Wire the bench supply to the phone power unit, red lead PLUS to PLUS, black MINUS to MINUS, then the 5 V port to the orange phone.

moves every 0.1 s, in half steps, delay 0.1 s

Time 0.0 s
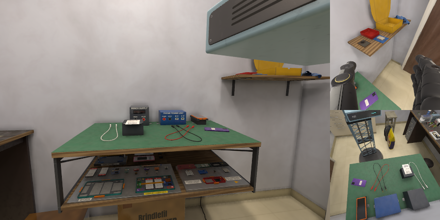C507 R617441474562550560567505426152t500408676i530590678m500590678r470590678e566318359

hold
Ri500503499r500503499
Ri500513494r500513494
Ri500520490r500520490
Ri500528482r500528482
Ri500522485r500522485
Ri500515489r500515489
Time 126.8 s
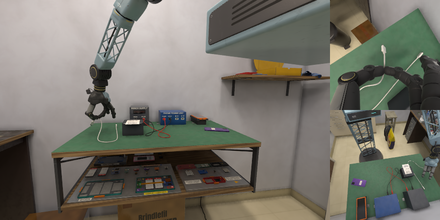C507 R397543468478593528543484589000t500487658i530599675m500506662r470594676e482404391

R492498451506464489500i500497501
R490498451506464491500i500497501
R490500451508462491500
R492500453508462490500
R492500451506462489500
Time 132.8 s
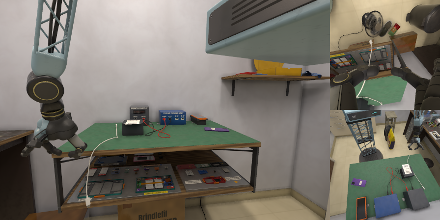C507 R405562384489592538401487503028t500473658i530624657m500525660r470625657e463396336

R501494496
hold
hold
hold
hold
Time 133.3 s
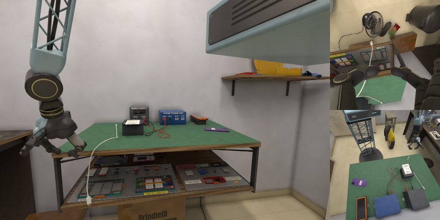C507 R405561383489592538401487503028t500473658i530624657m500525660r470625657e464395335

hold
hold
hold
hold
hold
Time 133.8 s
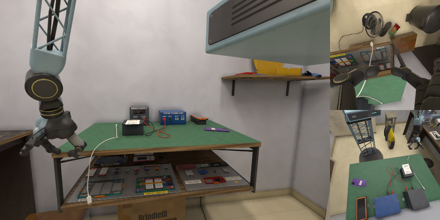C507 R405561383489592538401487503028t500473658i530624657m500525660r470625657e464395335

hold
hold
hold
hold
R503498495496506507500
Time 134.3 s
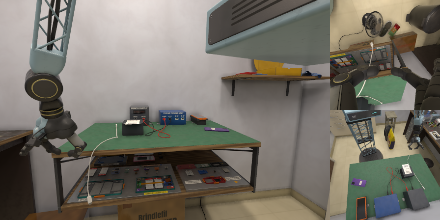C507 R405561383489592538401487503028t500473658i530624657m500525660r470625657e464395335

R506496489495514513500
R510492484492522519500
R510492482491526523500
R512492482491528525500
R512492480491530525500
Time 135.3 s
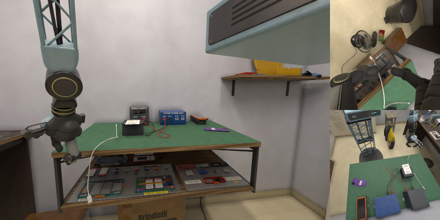C507 R409557374468589533426455550028t500473658i530624657m500525660r470625657e465395305

R512494482491528525500
R512494480491528525500
R512492480491530525500e508516442
R512494482489530524500e508518444
R512494482490528527500e509518449
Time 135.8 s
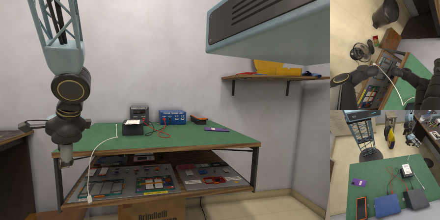C507 R412555370458584535453447571028t500473658i530624657m500525660r470625657e466398291

R514498483490528527500e508520455
R516502485491528525500e507522457
R517506489491530525500e504528462
R520514494491530525500e501536465
R521522498491530525500e500542471
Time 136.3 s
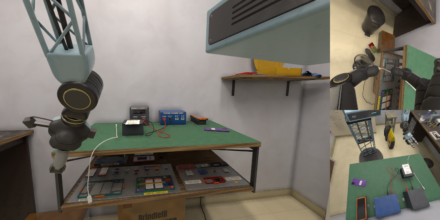C507 R415556366450576540487447584028t500473658i530624657m500525660r470625657e468404281

R522528501490528527500e497546477
R524534503490528527500e493552484
R525536507488528526500e493554486
R527540508489530524500e494556491
R527540510491530525500
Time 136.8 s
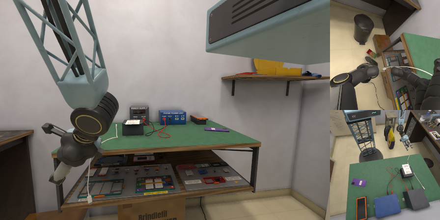C507 R421565368444568547521457588028t500473658i530624657m500525660r470625657e466417278

R525540509491530525500
R525540509491528525500
R524544511491528525500e493556503
R524548513490530527500e492558509
R520560521490530527500e490570516
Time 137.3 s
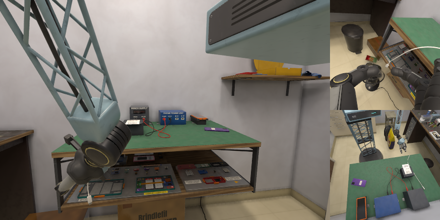C507 R427574370444561556549471582028t500473658i530624657m500525660r470625657e465428278

R515570528491528525500
R503580535492522519500e491586535
R493582541493516515500e491582543
R489584543494512511500e494586546
R487580542496512509500
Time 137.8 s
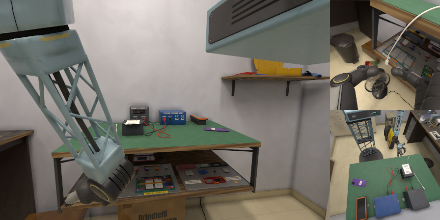C507 R428594379446555563569487571028t500473658i530624657m500525660r470625657e462448286

R489564532496510507500
R493544523497506505500
R495526513497502503500
R498516510500502502500
hold
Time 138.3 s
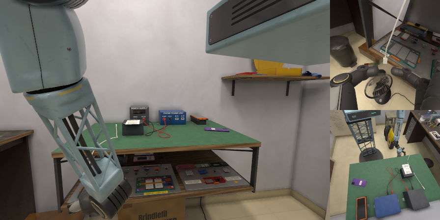C507 R426607386447554566575493566028t500473658i530624657m500525660r470625657e462463296

R500502502
hold
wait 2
Re493490525
Re486480548
Re485480558
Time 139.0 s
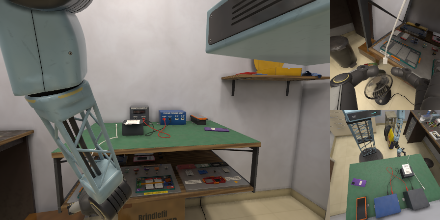C507 R426608386447553566575493566028t500473658i530624657m500525660r470625657e461462300

Re488484557
Re490484557
Re491484553
Re492484556
Re494486558
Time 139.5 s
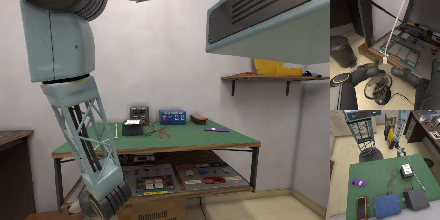C507 R426608386447553566575493566028t500473658i530624657m500525660r470625657e458458314

R502498502e496488558
Re497490561
R497504505e500496549
R488510516500502500500
R478516528
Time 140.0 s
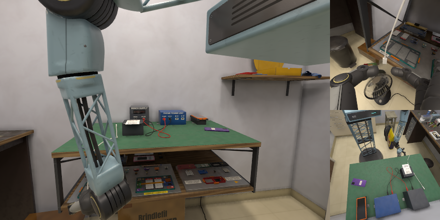C507 R425608387447554566575493566028t500473658i530624657m500525660r470625657e458456327

R472524537500504500500
R471526539500504498500
R474524533e507522536
R480516524e506516540
R490512518e506510540
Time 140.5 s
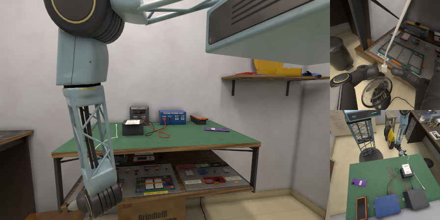C507 R419614395450554568577492564028t500473658i530624657m500525660r470625657e459462335

R494506509e504504528
R497504505e503502515
Re501502504
hold
hold
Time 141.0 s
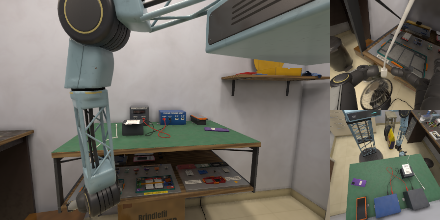C507 R417616398450554568577492564028t500473658i530624657m500525660r470625657e460463339

R498502500e502500511
R496504501e503502517
Re503502517
hold
hold
hold
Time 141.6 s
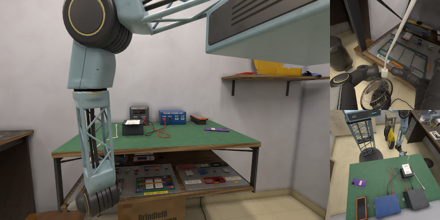C507 R417616398449554568577492564028t500473658i530624657m500525660r470625657e460464342

Rt500502500m500498500
Rt500506500m500495500
Rt500509500m500492500
Rt500510500m500490500
Rt500504498i500498502m500492496r500498502
Rt500498499i500501500m500498499r500500501
Rt500506495i500496503m500485491r500496504
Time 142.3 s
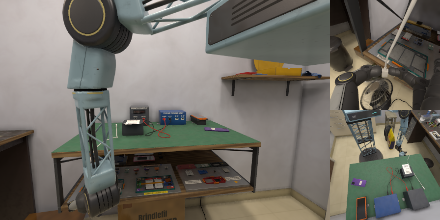C507 R417616398449554568577492564012t500481658i530624657m500516660r470624657e460464342

Rt500515491i500493506m500474484r500493506
Rt500520487i500491508m500469477r500491508
Ri500493505m500471479r500492506
Rt500520489i500495504m500470480r500494504
Rt500519490i500495503m500471481r500495504
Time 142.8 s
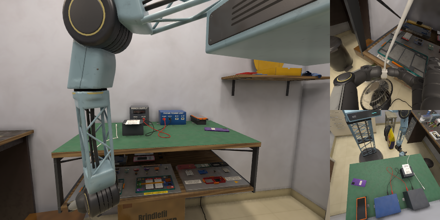C507 R417616398449554568577492564008t500482655i530614666m500514658r470615666e460464342

Rt500518491i500493504m500471482r500493505
Rt500517491i500509493m500471482r500508494
Ri500517487m500471481r500513490
Ri500517486r500511491
Rr500511491
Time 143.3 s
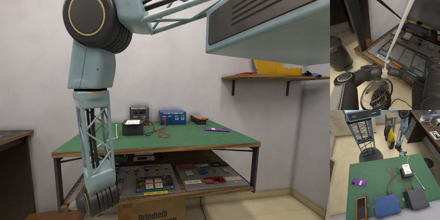C507 R417616398449554568577492564008t500482656i530617664m500514659r470616665e460464342

hold
hold
hold
hold
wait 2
R506492483497498497500
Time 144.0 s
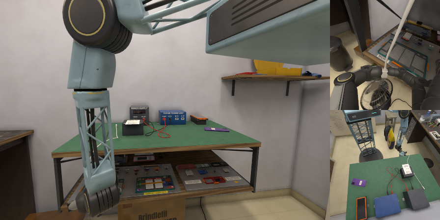C507 R417616398449554568577492564008t500482656i530626655m500514659r470626656e460464342

R512484462495496495500
R521474439491494492500
R528472426488492489500e487440475
R528462424486490487500
R530454427485488484500
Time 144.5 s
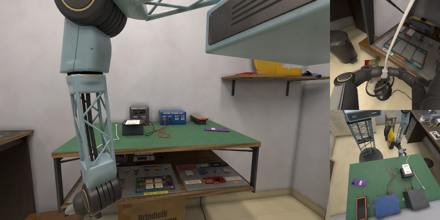C507 R422610382450563560572492569008t500482656i530626655m500514659r470626656e458450337

R527438440483486482500
R528424457480484479500
R524414472478484477500e510366539
R525412481476484477500e519364543
R524410485476482477500e528364549
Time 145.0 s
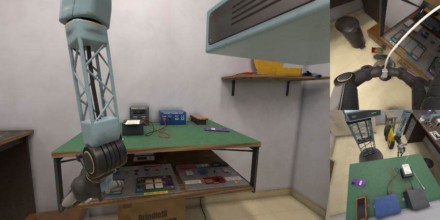C507 R429591371456580541560493579008t500482656i530626655m500514659r470626656e459420343

R523408487474482476500e538366553
R524406491477480475500e546370553
R528410496479480473500e551380548
R533422507482476472500e550396541
R536434522486474470500
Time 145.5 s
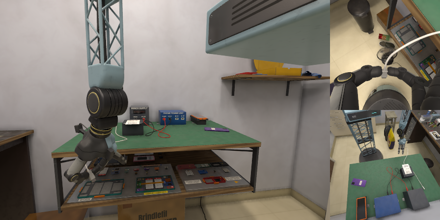C507 R435571368468592520546497589008t500482656i530626655m500514659r470626656e467394352

R541448537492472472500
R542458544496472472500
R543466548498472473500
R541468548500470471500
R541468550500470471500
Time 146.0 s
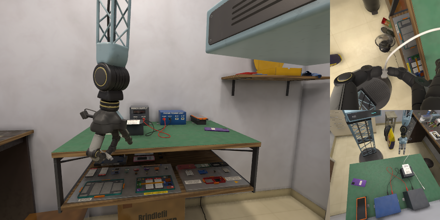C507 R447559377487599510521493597008t500482656i530626655m500514659r470626656e476378358

R541470548500470473500
R541470548500472473500
R541470548502472474500
R541468546502470474500
R541468546502470474500
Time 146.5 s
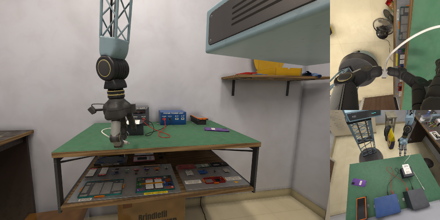C507 R459550390510599509490492599008t500482656i530626655m500514659r470626656e480372357

R543470548502470474500
R546472551502470474500
R551476556501468478500
R560480564501466484500
R567488568502464490500
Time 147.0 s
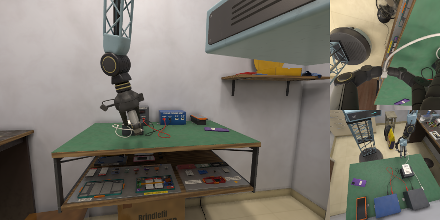C507 R471544403525596514464496593008t500482656i530626655m500514659r470626656e481370358

R571494570503462495500
R571498570503462497500
R571498570502462498500
R571498570504460499500
R573496569504460499500
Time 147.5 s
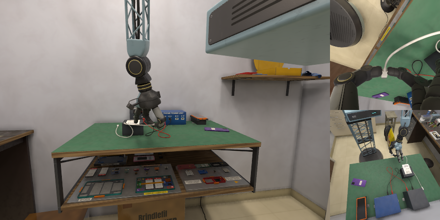C507 R491542423521594525431496572008t500482656i530626655m500514659r470626656e486368366

R571498568502462498500
R571498570502462498500
R572498573502462498500
R571496570502462498500
R572498573504462499500e496526528
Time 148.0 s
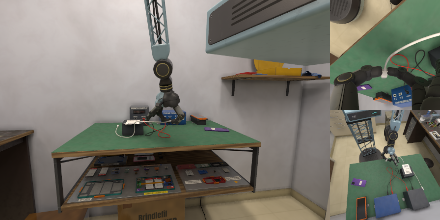C507 R507542439513594531412496547008t500482656i530626655m500514659r470626656e488369373

R572500575504462499500e494534529
R564502581502464498500e501536541
R556504592502466498500e513536556
R544508601502468498500
R530512607502470498500
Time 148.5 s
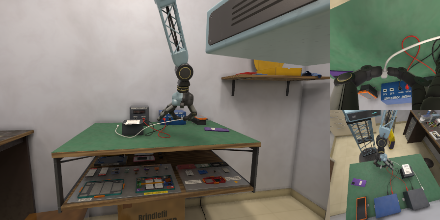C507 R524542461503593536401497516008t500482656i530626655m500514659r470626656e491376385

R524514607502472498500
R524514607504472499500e534538569
R522512607504472499500e533542564
R522512607502472498500e538542563
R520516607502474500500e543544565
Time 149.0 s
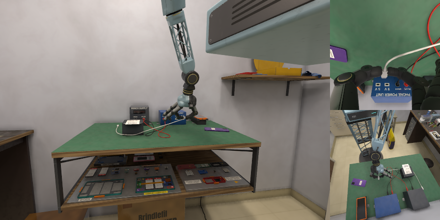C507 R530546489495593537401499489008t500482656i530626655m500514659r470626656e501385404

R519522602502478500500
R509528592502484500500
R498536575502492500500
R495534554
R494526536502500500500
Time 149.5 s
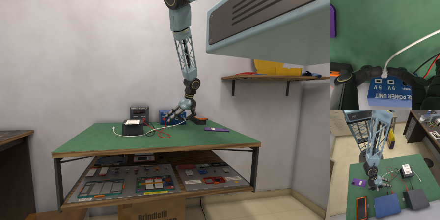C507 R532554512490593536403499475008t500482656i530626655m500514659r470626656e511397419

R495516523
R497510514
R498504508502500500500
hold
R500500500
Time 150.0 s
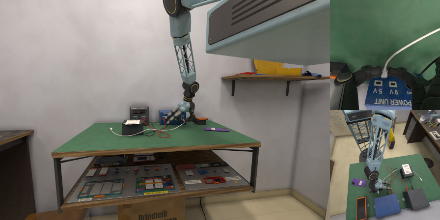C507 R532557517490592537403500475008t500482656i530626655m500514659r470626656e512404422

hold
hold
hold
R503496505498502502500
R506494511
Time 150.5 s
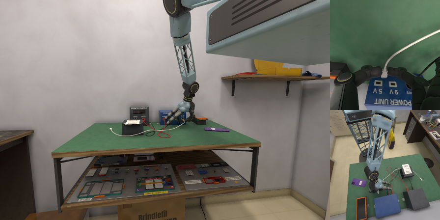C507 R532557517490593536403499475008t500482656i530626655m500514659r470626656e513404422

R508492520495504503500
R509490524495506503500
R508490520495506503500
R505494513496504501500
R505496507
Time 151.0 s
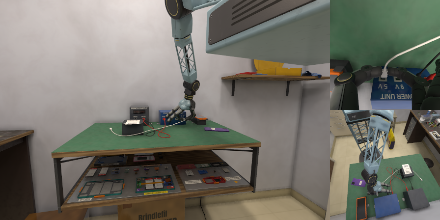C507 R534555521489594534402496479008t500482656i530626655m500514659r470626656e514405424

hold
hold
R500500500
hold
hold
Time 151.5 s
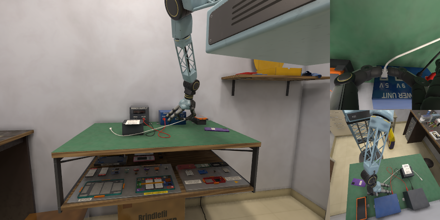C507 R534555522490594533402496480008t500482656i530626655m500514659r470626656e514405424

R499500504500498502500
R500502508499496504500
R499504512499496504500
R501506513499496504500
R498504510
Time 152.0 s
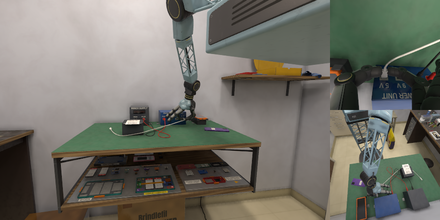C507 R534556524487594532403494477008t500482656i530626655m500514659r470626656e516406426

R498502508
hold
hold
hold
hold
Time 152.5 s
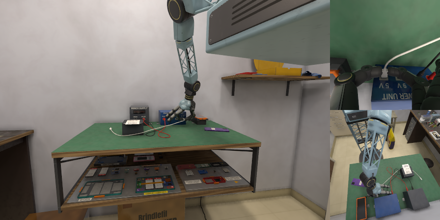C507 R533556525486594532403493477008t500482656i530626655m500514659r470626656e517407427

R501500504
R501500506500498500500
R500500508500496500500
R500498510
R498498508500498500500
